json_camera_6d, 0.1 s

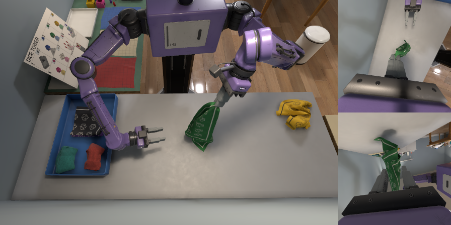R -37 105 861, 95 -11 31, -23 -88 41, 40. L 169 -34 601, -24 64 73, -15 -77 62, 2. Base. Camera 1757, -1 -42 -91
{"right": {"position": [-0.037, 0.105, 0.861], "rotation": [-0.225, 0.460, 0.859, -0.233, -0.881, 0.411], "gripper": 0.040}, "left": {"position": [0.169, -0.034, 0.601], "rotation": [-0.958, -0.039, -0.284, -0.153, -0.768, 0.622], "gripper": 0.002}, "base": [0.000, 0.000, 0.000]}

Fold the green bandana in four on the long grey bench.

{"right": {"position": [-0.014, 0.110, 0.858], "rotation": [-0.231, 0.480, 0.847, -0.319, -0.859, 0.400], "gripper": 0.043}, "left": {"position": [0.169, -0.034, 0.601], "rotation": [-0.958, -0.040, -0.284, -0.152, -0.769, 0.621], "gripper": 0.002}, "base": [0.000, 0.000, 0.000]}
